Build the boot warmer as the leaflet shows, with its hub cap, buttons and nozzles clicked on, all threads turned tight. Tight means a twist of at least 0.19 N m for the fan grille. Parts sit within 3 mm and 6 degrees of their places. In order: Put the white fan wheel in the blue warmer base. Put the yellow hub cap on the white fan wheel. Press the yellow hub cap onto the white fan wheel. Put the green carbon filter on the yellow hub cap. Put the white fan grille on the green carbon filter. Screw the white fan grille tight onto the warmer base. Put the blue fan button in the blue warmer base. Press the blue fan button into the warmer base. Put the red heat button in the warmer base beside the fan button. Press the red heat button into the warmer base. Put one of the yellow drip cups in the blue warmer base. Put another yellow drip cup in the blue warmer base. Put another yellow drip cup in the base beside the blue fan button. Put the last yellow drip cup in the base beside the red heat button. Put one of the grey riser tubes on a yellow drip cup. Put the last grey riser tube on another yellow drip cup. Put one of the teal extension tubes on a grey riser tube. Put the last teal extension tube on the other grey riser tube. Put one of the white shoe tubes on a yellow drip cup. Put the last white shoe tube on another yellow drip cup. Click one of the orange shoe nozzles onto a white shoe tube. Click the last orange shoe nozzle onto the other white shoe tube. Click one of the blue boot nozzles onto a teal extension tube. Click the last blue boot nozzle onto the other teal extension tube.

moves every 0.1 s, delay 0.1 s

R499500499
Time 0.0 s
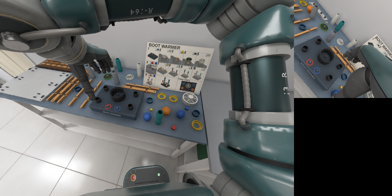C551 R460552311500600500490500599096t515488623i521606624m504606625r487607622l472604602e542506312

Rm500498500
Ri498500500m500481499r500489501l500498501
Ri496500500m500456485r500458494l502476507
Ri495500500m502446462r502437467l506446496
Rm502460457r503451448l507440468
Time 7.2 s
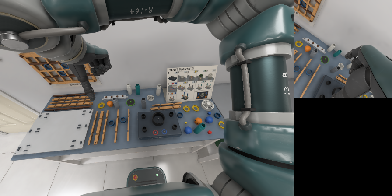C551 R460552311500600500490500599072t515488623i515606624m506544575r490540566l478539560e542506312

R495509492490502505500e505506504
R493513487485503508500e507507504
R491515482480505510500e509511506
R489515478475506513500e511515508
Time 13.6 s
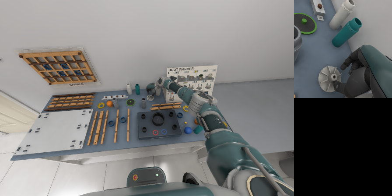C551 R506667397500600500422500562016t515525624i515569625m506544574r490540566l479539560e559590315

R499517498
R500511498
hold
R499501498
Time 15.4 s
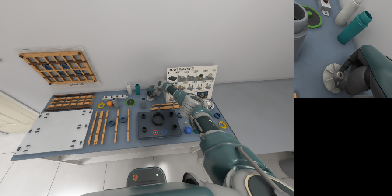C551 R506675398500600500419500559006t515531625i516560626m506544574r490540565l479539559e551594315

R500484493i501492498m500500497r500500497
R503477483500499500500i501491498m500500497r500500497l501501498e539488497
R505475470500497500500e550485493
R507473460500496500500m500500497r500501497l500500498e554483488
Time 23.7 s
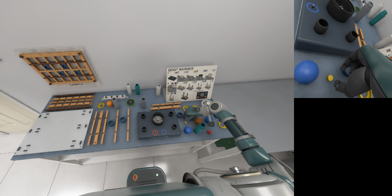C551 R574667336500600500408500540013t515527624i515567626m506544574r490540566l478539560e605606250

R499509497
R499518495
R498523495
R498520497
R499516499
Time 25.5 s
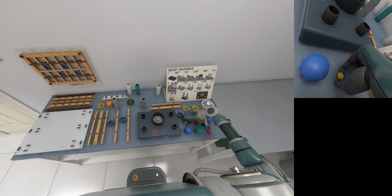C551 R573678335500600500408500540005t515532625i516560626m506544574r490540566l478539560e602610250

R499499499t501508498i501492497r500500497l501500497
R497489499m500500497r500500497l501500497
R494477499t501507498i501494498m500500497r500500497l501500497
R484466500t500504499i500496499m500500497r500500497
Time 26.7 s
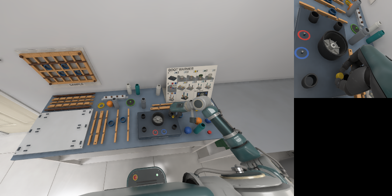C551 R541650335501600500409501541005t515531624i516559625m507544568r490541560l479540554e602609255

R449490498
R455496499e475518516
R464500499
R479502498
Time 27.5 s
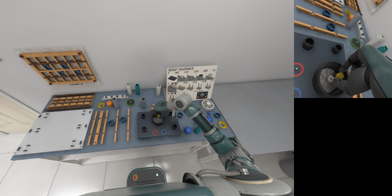C551 R519647334500600500409500541005t515531624i516559625m507544568r490541560l479540554e590618265

R498510499
R499519498
R499520498
R499515499
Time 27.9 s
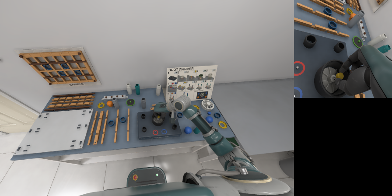C551 R518652334500600500409500541005t515531624i516559625m507544568r490541560l479540554e590618263

R499510499
R499507499
R499504499
R499502499
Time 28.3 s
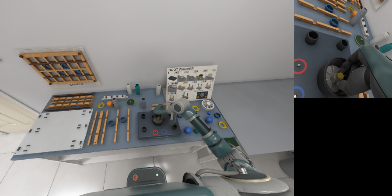C551 R518656334500600500409500541005t515531624i516559625m507544568r490541560l479540554e589619262

R500501499
hold
hold
hold
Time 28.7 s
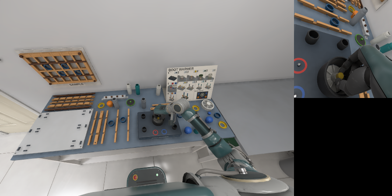C551 R518657334500600500409500541005t515532624i516559625m507544568r490541560l479540554e589620262

R499499499t500502500i500498500
Rt500499500i500499500
Ri500501500
R499498499t500498500i500502500
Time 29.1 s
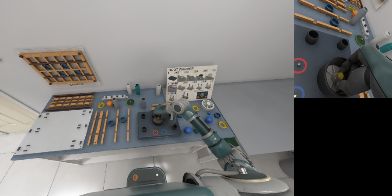C551 R518657334500600500409500541005t515531624i516560626m507544568r490541560l479540554e589620262

R499496499t500498500i500502500
R499493499t500497500i499503500
R500491499i499505500m500500502r500500502l500500502
R500491500r500500503l500500503
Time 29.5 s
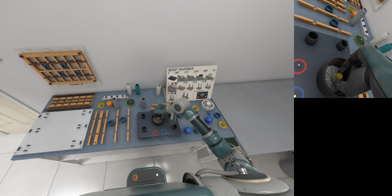C551 R518655334500600500409500541010t515528624i515563626m507544568r490541560l479540554e589619262

R500494500m500500502r500500503
Rm500500502
Rm500500502r500500502l500500502
Rm500500502r500500502
Rt500502500i500496500m500500503r500499503l500499502
Rt500504500i501494500
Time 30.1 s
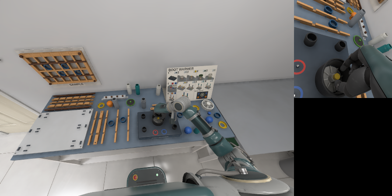C551 R519653334500600500409500541012t515527624i515566626m507544572r490541564l478540558e590619263

Rt500504500i501493499
Rt500504500i501493499
Rt500503500i500495500
Rt500504500
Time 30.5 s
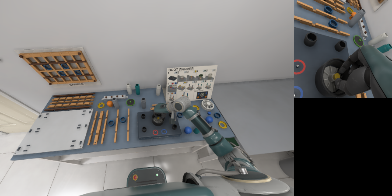C551 R519653334500600500409500541005t515531624i516560625m507544574r490540566l478539559e590619263

Rt500504500i500496500
Rt500504500i501495500
Rt500504500i501495500
Rt500504500
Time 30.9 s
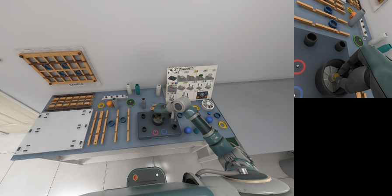C551 R519653334500600500409500541000t515536624i516554626m507544574r490540566l478539559e590619263

R499500499t500504500
R499502499t500505500
R499505499t500503499i500497499r500500499
R499507499t500505498i500495498m500500498r500501498l501500498
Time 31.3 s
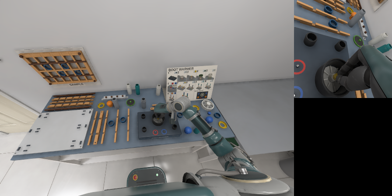C551 R519654334500600500409500541000t515539625i517551626m507544574r490540566l478539559e590619263

R499507499m500500497r500500497l501500497
R500508498t501509497i502491497m500500497r500500497
R500510498m500500497l500501498
R500513498r500501498
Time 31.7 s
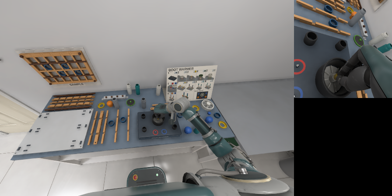C551 R518655335500600501409499541000t515539625i517549625m507544571r490540563l479539557e589619263

R500514498i501492497
R500514497
Rt501510497i501490496m500500499r499501499l500500499
R500514498
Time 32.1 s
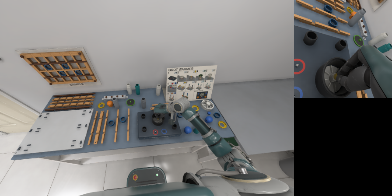C551 R518656336499600501409499541000t515539624i517550625m507544569r491541562l479540556e589619264

Rt502512496i502488495m500500498r500501498l500500499
R501511498l500500499
R501497498t501507498i500495498m499500500r500499500l501500500
R500483498t500496499i499508500m500499504r500498503l500500502
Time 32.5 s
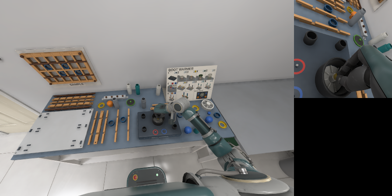C551 R519655335500600501409499541000t515540624i518550625m507544567r490542560l478540554e589619263

R496479501500501500500t500487501i498514500m500500506r500498504l500500503
R491485505500502500500t500487500i498515500m500500505l500500503
R480490514500503500500r500500502
R470489524500505500500m500500501r500500502l500500502
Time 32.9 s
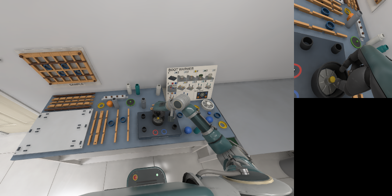C551 R516649336500600500409500542010t515529624i516564625m506544573r490540564l478540558e589618265

R462491531500506500500t500499500e462509532
R460494533500507500500l500499501
R458496535501507500500r500501501l501499501
R458496535501507500500
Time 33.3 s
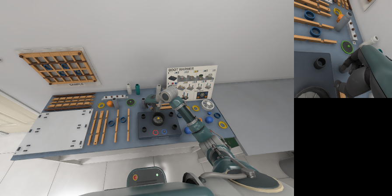C551 R504646347500600499413500549013t515527624i515566625m506544574r490540565l478540559e575622277

R457497536501507500500
R458497535501508500500
R462500531501507500500
R467504526501505500500e471489522
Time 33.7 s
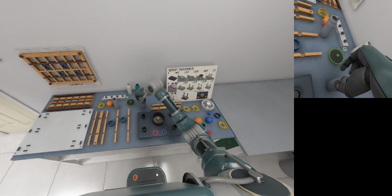C551 R487645362500600500418500558013t515527624i515566625m506544574r490540566l479539560e558620290

R471513524501505500500e478488519
R473522524501505500500e476489516
R471530525500506500500
R469533526501506500500
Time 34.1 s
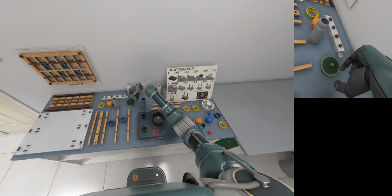C551 R472652374500600499423501564013t515527624i515566625m506544574r490540566l479539560e546616298

R471531523501505501500
R477525518501504501500
R487514510
R496505503501501500500
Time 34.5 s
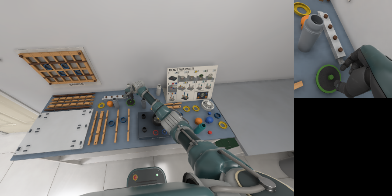C551 R462663383500600499428500569013t515527624i515566625m506544574r490540566l479539560e532611302

R500501499
hold
R500502498
R500510499
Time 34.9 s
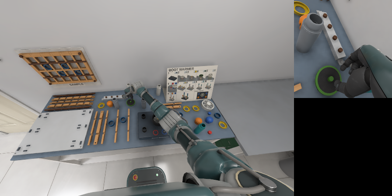C551 R461664384500600500428500569013t515527624i515566625m506544574r490540566l479539560e530610303

R500520498e497498501
R500524498e498496503
R500522499e498494505
R500517499e497495505
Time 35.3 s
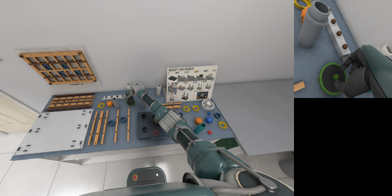C551 R462671383500600500428500569013t515527624i515566625m506544574r490540566l479539560e529610303

R500511499e497496503
R500504499e498497502
R500501499
hold
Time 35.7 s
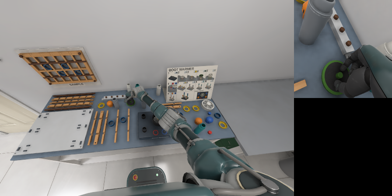C551 R462676384500600500428500569013t515527624i515566625m506544574r490540566l479539560e529609304

hold
Rt500502500i500498500
Rt500504500i500496500
hold
Rt500504500i500496500
Rt500503500i500495500
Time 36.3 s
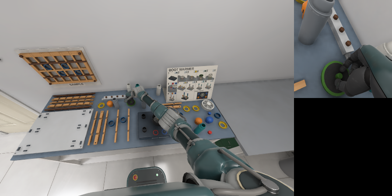C551 R462676384499600500428500569008t515530624i515563625m506544574r490540566l479539560e529608304

Rt500501500
Rt500498500i501495500
Ri501494500
Ri501494500
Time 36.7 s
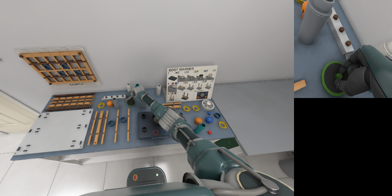C551 R462676384499600500428500569006t515530624i516559626m506544574r490540566l479539560e529608304

Ri500494500
Rt500503499i500498499
Rt501508498i501495497m500500498r500500498l500500498
R500500498t501511497i501493496m500500497r500500497l500500497
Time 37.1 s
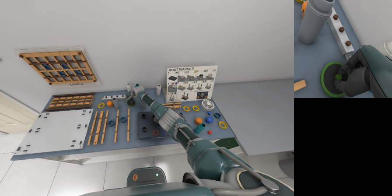C551 R462676384500600500428500569005t515529624i516554626m506544574r490540566l479539560e529608304

R500492497t501510498m500500497
R501483494t501511498i502491497m500500497r500500497l501500497
R504475484t501509498m500500497r500500497
R507473472m500500497l501501498
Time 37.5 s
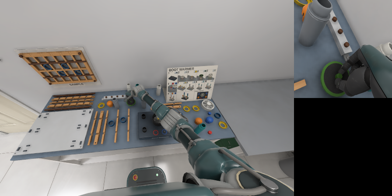C551 R462673383500600500428500569003t515531624i516555625m506544570r490540563l479539557e531609304

R511473463m500500497r500500497l500500498
R513475459
R516477458m500500497r499500497l500500498
R518479458
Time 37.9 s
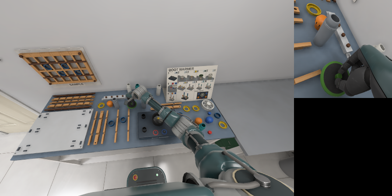C551 R466662370500600501428499569003t515531624i517555626m507544567r491540559l479539554e545616298

R521479459m500500497r500501498l500501498
R525480461
R529481464
R532483467t501509498m500501499r499501499l500501499
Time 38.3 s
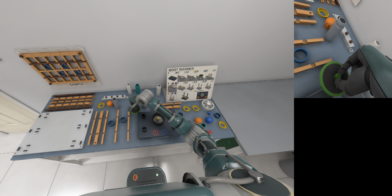C551 R477652352499600501428499570003t515531624i517554626m507544563r490541557l479540552e559620290

R535485471
R539487474
R543489478r500502499l500501500
R545491482
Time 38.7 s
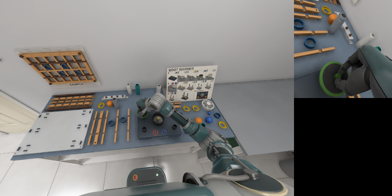C551 R492646341499600501428499570003t515531624i517554626m507545563r490542556l478541551e575620281

R547493485
R547494487
R542495490t501506499i500494498m500500501r500500501
R533496493t501504499i500495498m500499502r500499502l501499502
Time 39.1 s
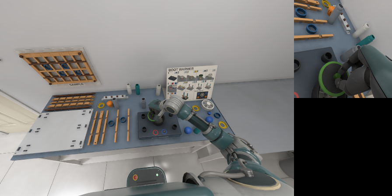C551 R512644335499600500428499569003t515531624i517554626m507545563r490543556l478542551e592613272

R518498496m500499503r500499503
Rm500499503r500499503l501499503
R499500499t501505499i501496499m500500503
hold
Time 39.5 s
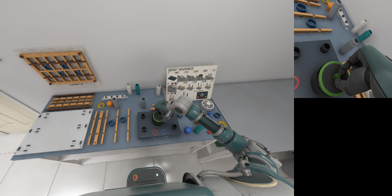C551 R518643334499600500428500569003t515531624i516554625m507544566r490542559l479541554e600607267

hold
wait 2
R500500499
hold
hold
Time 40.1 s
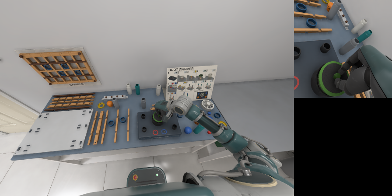C551 R519643334500600500428500569003t516531624i517554626m507544567r490542560l479541554e600607267

hold
R499503502499500503500
R500506504499500506500e505496496
R501511504499500506500
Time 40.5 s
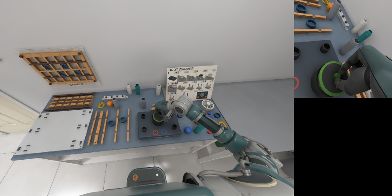C551 R519644335497600499428498569003t516531624i517554626m507544567r490542560l479541554e600607267

R500514501
R499514499
R498512499
R499509499
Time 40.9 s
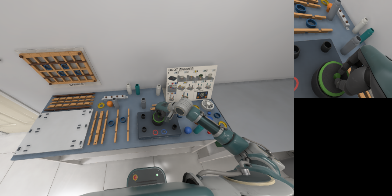C551 R519649336493600498428496569003t516531624i517554626m507544567r490542560l479541554e601607265

R499507499
hold
hold
R499501499
Rt500506499i500494498
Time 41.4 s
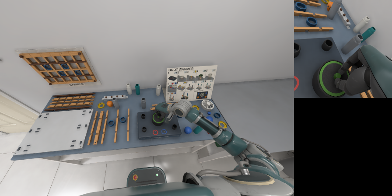C551 R519652336493600498428496569003t516531624i517554626m507544567r490542560l479541554e600608265

Rt500505499i500495499
Rt500502500i500498500
R500500499t500499500i500501500
Rt500499500i500502500
R499498499t500498500i500502500
R499489498t500497500i500503500
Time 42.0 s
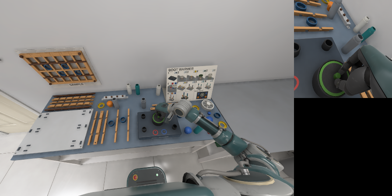C551 R519652336493600498428496569004t515530625i516555626m507544567r490542560l479541554e600608265

R499480499t501494500i500507500m500500501r500500501l500500501
R499483499t500495500i499510500m500500502r500499503l500499502
Rt500498500m500500502r500498503l500498503
Rt499502500m500500502r500498503l501498503
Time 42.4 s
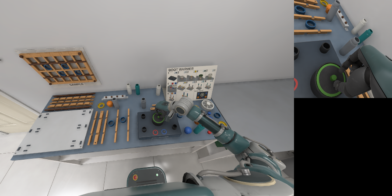C551 R519646336493600499428496569013t516525625i516562626m507544569r490541561l478540555e601606266

Rm500500502r500500502
Rm500499504r500500502l500500501
Rt500496501i500506501m499499507
Rt500484502i500519502m499504525
